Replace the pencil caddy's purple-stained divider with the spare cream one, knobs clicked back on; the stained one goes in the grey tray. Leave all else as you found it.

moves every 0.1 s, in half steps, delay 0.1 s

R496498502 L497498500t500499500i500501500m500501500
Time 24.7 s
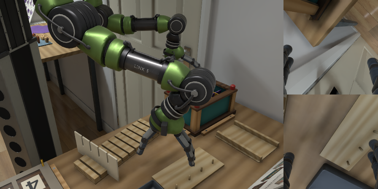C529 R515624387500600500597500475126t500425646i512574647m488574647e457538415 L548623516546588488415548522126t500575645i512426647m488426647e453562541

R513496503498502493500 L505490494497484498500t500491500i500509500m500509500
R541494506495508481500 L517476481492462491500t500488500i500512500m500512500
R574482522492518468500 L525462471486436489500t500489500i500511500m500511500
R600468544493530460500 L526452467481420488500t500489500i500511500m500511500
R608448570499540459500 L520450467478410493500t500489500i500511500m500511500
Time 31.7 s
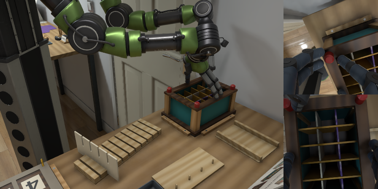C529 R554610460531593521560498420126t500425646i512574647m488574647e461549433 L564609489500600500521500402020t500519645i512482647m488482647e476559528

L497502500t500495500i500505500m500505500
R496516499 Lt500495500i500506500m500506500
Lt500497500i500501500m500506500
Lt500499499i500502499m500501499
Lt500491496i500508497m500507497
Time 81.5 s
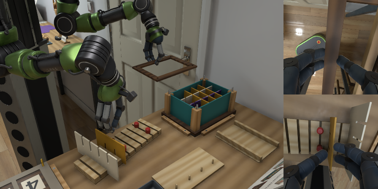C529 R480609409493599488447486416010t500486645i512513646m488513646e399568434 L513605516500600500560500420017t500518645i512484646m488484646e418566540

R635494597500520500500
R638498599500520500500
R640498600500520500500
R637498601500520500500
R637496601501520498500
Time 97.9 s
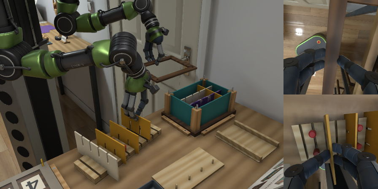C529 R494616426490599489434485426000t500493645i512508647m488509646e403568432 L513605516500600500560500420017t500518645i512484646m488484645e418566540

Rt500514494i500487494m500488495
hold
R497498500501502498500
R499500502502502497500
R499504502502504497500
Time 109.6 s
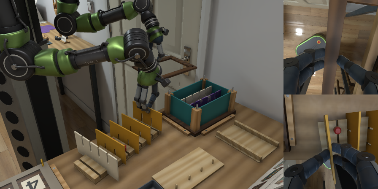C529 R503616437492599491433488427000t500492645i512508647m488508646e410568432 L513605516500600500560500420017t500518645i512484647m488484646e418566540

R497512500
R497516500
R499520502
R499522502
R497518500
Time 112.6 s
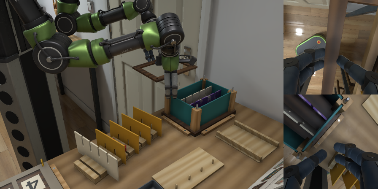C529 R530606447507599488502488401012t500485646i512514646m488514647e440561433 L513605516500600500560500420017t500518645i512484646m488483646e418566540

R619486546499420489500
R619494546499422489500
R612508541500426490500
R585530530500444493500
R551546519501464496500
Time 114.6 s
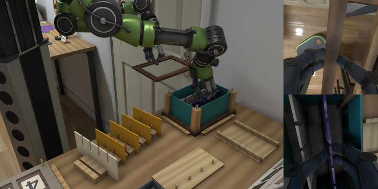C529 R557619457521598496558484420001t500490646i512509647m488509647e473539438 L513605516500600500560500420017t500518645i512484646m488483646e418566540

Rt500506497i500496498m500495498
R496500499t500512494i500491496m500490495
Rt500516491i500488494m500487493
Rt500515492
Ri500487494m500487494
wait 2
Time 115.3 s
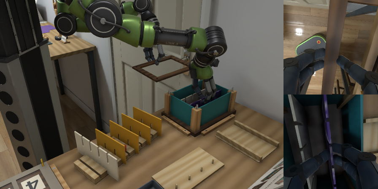C529 R557619457521598496558484420000t500492645i512508646m488508646e473539438 L513605516500600500560500420017t500518645i512484646m488483646e418566540

R496496499
hold
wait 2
R496488499
R496476499
R496462499
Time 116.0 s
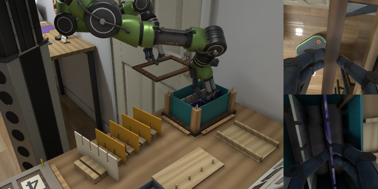C529 R557619457521598495558484420000t500492645i512508646m488508646e472539438 L513605516500600500560500420017t500518645i512484646m488483646e418566540

R496452499
R496438499
R497428498
R498420499
R498420499
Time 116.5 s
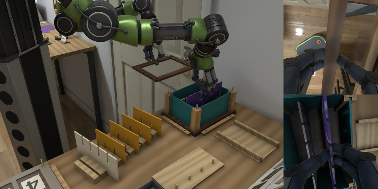C529 R557607457521598496558484420000t500492645i512508646m488508646e469542438 L513605516500600500560500420017t500518645i512484646m488483646e418566540

R497424500 Lt500478491m500516494
R497428498
R491428488501504496500
R484428472500510490500
R464452435497526490500
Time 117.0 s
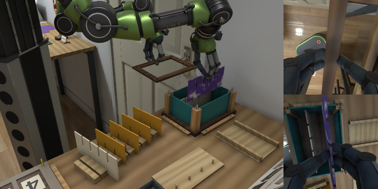C529 R557592456522597496557483420000t500492645i512508646m488508646e467544437 L513605516500600500560500420017t500518645i512484646m488484646e418566540

R448480397495540494500
R434510369493550500500
R430524355493556502500
R428530354492556504500
R430532355492556504500
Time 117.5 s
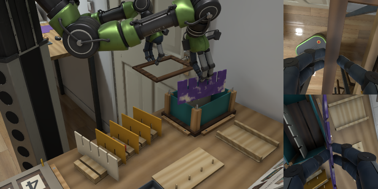C529 R547589436523596486534479408000t500492645i512508646m488508646e457552430 L513605516500600500560500420017t500518645i512484646m488484646e418566540

R431532356490556503500
R431532356490558503500
R430532355489558504500
R430532355489556504500
R430532355489556504500
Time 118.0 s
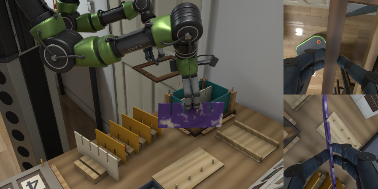C529 R532597402510596472491473404000t500492645i512508646m488508646e442560421 L513605516500600500560500420017t500518645i512484646m488484646e418566540

R430532355490556503500t500513494
R430532355490556503500
R430530355490556503500
R433530355490556503500
R431530356490556503500
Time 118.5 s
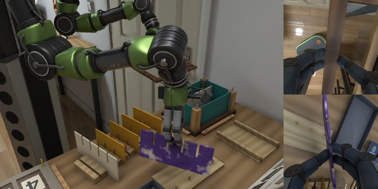C529 R517604372495594466455467417000t500492645i512508646m488508646e436561415 L513605516500600500560500420017t500518645i512484646m488484646e418566540

R434530356489556504500
R435530362490554503500
R447530386492544504500
R458528417493532502500
R477518455496518502500
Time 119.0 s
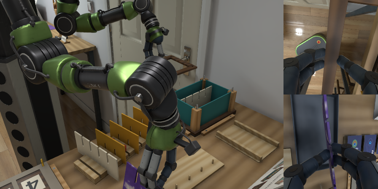C529 R504611344479591465429462441000t500492645i512508646m488508646e436559406 L513605516500600500560500420017t500518645i512484646m488484646e418566540

R489508481
hold
R499498502498500499500
hold
hold
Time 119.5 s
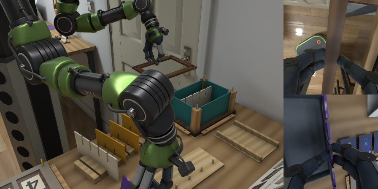C529 R502612339477591465426461446000t500492645i512508646m488508646e436558405 L513605516500600500560500420017t500518645i512484646m488484646e418566540

R501514498
R502532497501500498500
R502542497
R501540498t500510496i500490496m500490496
R499528502t500503499i500496499m500496499
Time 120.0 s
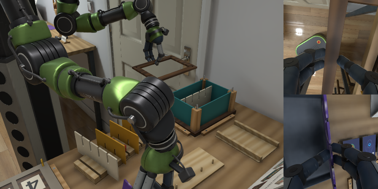C529 R503617339477591466426461446000t500492645i512508646m488508646e436558405 L513605516500600500560500420017t500518645i512484646m488484646e418566540

Rt500499500i500501500m500501500
R498504503t500498500i500502500m500502500
Rt500497500i500503500m500503500
hold
R499500502500500497500t500497500i500503500m500503500
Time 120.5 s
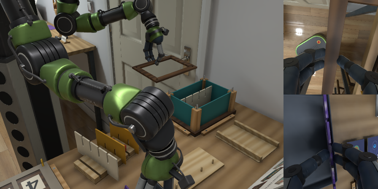C529 R503621339478591466426461445004t500489645i512510647m488510647e436558405 L513605516500600500560500420017t500518645i512484646m488484646e418566540

R505502506501498496500
R511506511502498491500t500498500i500503500m500503500
R519510517501496488500t500498500
R520516520501496488500t500496500i500503500m500504500
R518520519501496488500i500503500
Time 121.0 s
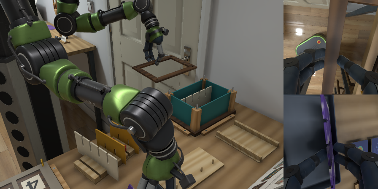C529 R505622340482592466425465444010t500486645i512514647m488513647e436559405 L513605516500600500560500420017t500518645i512484646m488484646e418566540

R517522518503496487500t500496500i500504500m500504500
R512524514501496486500t500497500i500504500m500503500
R510524510501496486500t500496500i500504500m500504500
R505524506501498486500t500495500i500505500m500505500
R502522504503498487500
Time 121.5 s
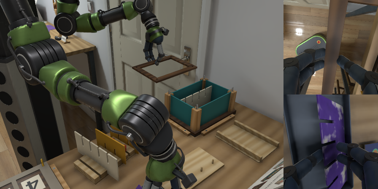C529 R509627343491594467424472442021t500480645i512518647m488518647e434560407 L513605516500600500560500420017t500518645i512484646m488484646e418566540

R498522503503498487500t500494500i500507500m500507500
R494522501501496488500t500497500i500504500m500504500
R491520498500496487500t500490500i500510500m500510500
R489518494500496487500
R494512498t500493500
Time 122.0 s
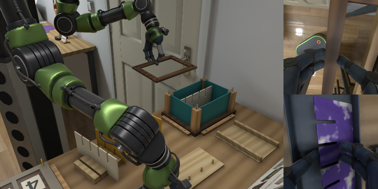C529 R509632343501595468423480440040t500471646i512528647m488528647e431561408 L513605516500600500560500420017t500518645i512484646m488484646e418566540

R502508504
R508502509501500498500
R511500511
R508498509
hold
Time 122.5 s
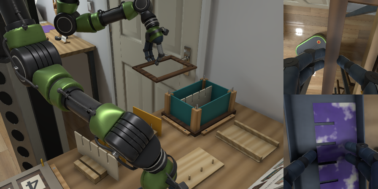C529 R509634344504595468422483439049t500466646i512532647m488532647e431561408 L513605516500600500560500420017t500518645i512484646m488484646e418566540

hold
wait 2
R499498502 Lt500477490i500519492
R500498503
R502498504
hold
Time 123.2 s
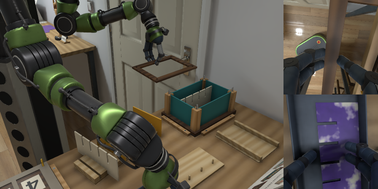C529 R510634345504595468422483439049t500466646i512532647m488532647e431561408 L513605516500600500560500420017t500518645i512484646m488484646e418566540

hold
hold
R499486502
R496472505t500504500i500496500m500495500
R486454515t500512500i500488500m500487500
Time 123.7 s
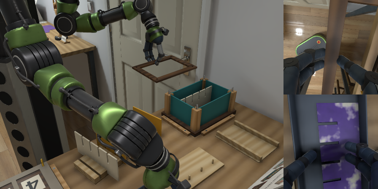C529 R511632345504595468422483439048t500466646i512532647m488532647e431561409 L513605516500600500560500420017t500518645i512484646m488484646e418566540

R471442531502498501500t500512500i500488500
R445438558505496504500t500513500i500488500m500487500
R421442583506494505500t500502499i500498499m500498499
R405446601508492506500t500507498i500494498m500494498
R400448607510492507500t500503500i500497500m500498500
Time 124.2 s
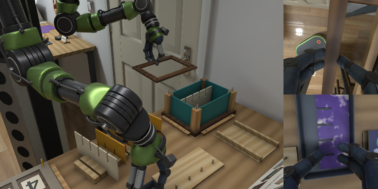C529 R499621357503596471425484436022t500480645i512519646m488518646e419566419 L513605516500600500560500420017t500518645i512484646m488484646e418566540

R399448609510492507500t500507498i500495499m500494499
R399450609508492509500t500510497i500492498m500491498
R399450609508492509500t500499500i500501500m500499500
R399450609508492509500t500503499i500497499m500498499
R400456607510492507500t500497503i500501502m500503502
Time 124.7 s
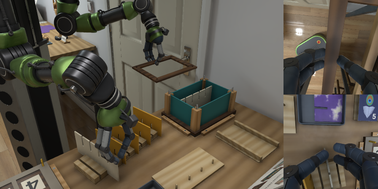C529 R481611377501597476429484432009t500487643i512514645m488512645e405568432 L513605516500600500560500420017t500518645i512484646m488484646e418566540

R403470602510492507500t500501500i500499500m500498500
R426502579t500507497i500495498m500494498
R453532552505496504500t500499501i500500501m500501501
R478538526503498502500t500497502m500503501
hold
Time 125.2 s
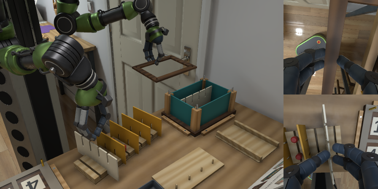C529 R465610394498598481433484428008t500487644i512513646m488512646e388565446 L513605516500600500560500420017t500518645i512484646m488484646e418566540

hold
hold
R497500500
hold
R497504500
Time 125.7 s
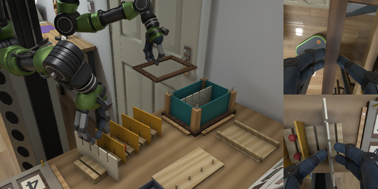C529 R465612394498598481433484428011t500485646i512514647m488514647e387565446 L513605516500600500560500420017t500518645i512484646m488484646e418566540

R497516500
R498524499
R498528499
R498526499
R497526500
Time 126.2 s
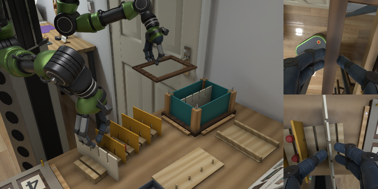C529 R465616394497598481433484428011t500485646i512514647m488514647e387565446 L513605516500600500560500420017t500518645i512484646m488484646e418566540

R497520500t500505500i500494500m500495500
R497514500
Rt500505500i500494500m500495500
Rt500505500i500494500m500495500
Rt500501500i500499500m500495500
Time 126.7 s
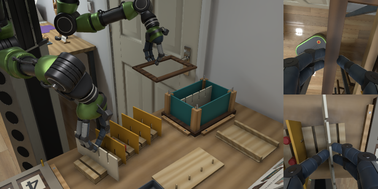C529 R464619394498598481433484428001t500490646i512508648m488509647e387565446 L513605516500600500560500420017t500518645i512484646m488484646e418566540

R499500502t500502499i500498499m500499500
Rt500507496i500493496m500495497
Rt500514493i500489494m500491495
Rt500516492i500487494m500488494
R497500500
R497492500
R497482500
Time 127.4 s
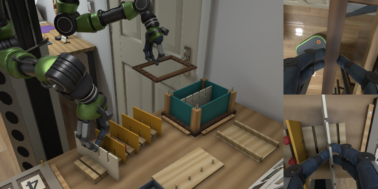C529 R464619394497598481433484428000t500492645i512507646m488508646e387565446 L513605516500600500560500420017t500518645i512484646m488484646e418566540

R499458502
R499432502
R511406509500496500500
R533390523500488500500
R566398546500476500500
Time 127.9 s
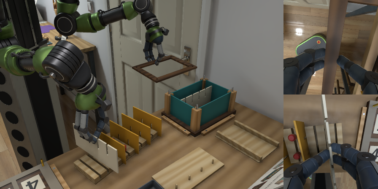C529 R465607395498598481434485427000t500492645i512507646m488508646e389566444 L513605516500600500560500420017t500518645i512484646m488484646e418566540

R597424567500462500500
R621450583500454497500
R632464591500448497500
R635468594500448497500
R635468594501446498500
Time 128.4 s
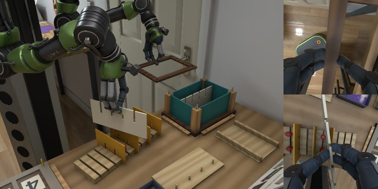C529 R487594409504598480457484411000t500492645i512507646m488508646e404568432 L513605516500600500560500420017t500518645i512484646m488484646e418566540

R635468594502446497500
R634468595502446497500
R634468595501446496500
R635468594501448496500
R635468594501448496500
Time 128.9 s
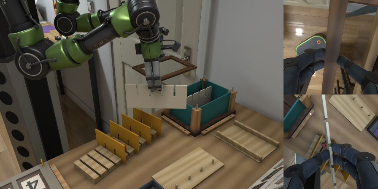C529 R513588427512598483489484402000t500492645i512507646m488508646e426565429 L513605516500600500560500420017t500518645i512484646m488484646e418566540

R633468593500448497500
R633468593500446497500
R633466593501446496500
R624486585501450498500
R607522575502458501500
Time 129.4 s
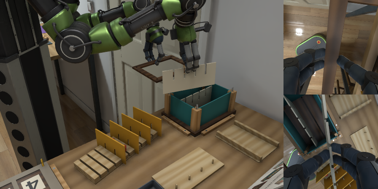C529 R544581448519598489530484406000t500492645i512507646m488508646e460550435 L513605516500600500560500420017t500518645i512484646m488484646e418566540

R575558553499470504500
R542580530498482506500
R515574509499492504500
R500548500
hold
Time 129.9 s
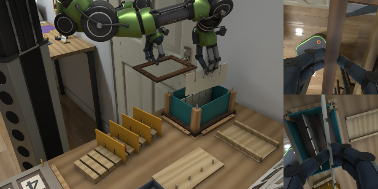C529 R557593458517598491546485413000t500492645i512507646m488508646e470541438 L513605516500600500560500420017t500518645i512484646m488484646e418566540

hold
R497500498
hold
R498502499
R500508497502502501500
